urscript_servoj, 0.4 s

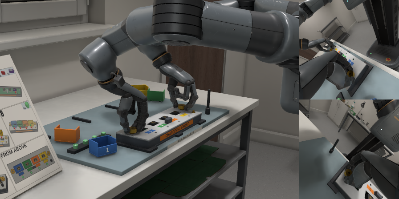R joints 89 42 -87 90 127 -99 -126, 483 -88 63, 0 0 -100, -99 -16 0, 21, tips 16 31 123, 26 69 124, 6 69 125, -13 40 66. L joints 83 78 -90 105 137 -64 -83, 491 201 64, 0 0 -100, 35 94 0, 17, tips 18 -30 123, 25 -64 125, 6 -63 125, -13 -40 65. Torso joints 514. Base. Camera -139 1297 476, 45 -85 -26, -88 -48 4
servoj([1.5574, 0.7398, -1.5267, 1.5666, 2.2091, -1.7298, -2.2070]) # right
rq_move(199) # right
set_thumb([0.016, 0.031, 0.123]) # right
set_index([0.026, 0.069, 0.124]) # right
set_middle([0.006, 0.069, 0.125]) # right
set_ring([-0.013, 0.040, 0.066]) # right
servoj([1.4571, 1.3605, -1.5656, 1.8393, 2.3840, -1.1156, -1.4428]) # left
rq_move(209) # left
set_thumb([0.018, -0.030, 0.123]) # left
set_index([0.025, -0.064, 0.125]) # left
set_middle([0.006, -0.063, 0.125]) # left
set_ring([-0.013, -0.040, 0.065]) # left
set_torso([0.514])
set_base([0.000, 0.000, 0.0000])

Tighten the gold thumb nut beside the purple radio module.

servoj([1.5276, 1.0150, -1.5439, 1.7357, 2.3741, -1.2582, -1.5699]) # right
rq_move(247) # right
set_thumb([0.018, 0.043, 0.120]) # right
set_index([0.025, 0.062, 0.123]) # right
set_middle([0.006, 0.063, 0.123]) # right
set_ring([-0.013, 0.040, 0.063]) # right
servoj([1.4815, 1.0740, -1.5348, 1.6335, 2.2724, -1.6318, -2.0824]) # left
rq_move(249) # left
set_thumb([0.018, -0.040, 0.120]) # left
set_index([0.024, -0.057, 0.123]) # left
set_middle([0.006, -0.058, 0.123]) # left
set_ring([-0.013, -0.040, 0.061]) # left
set_base([0.000, 0.000, 0.0003])
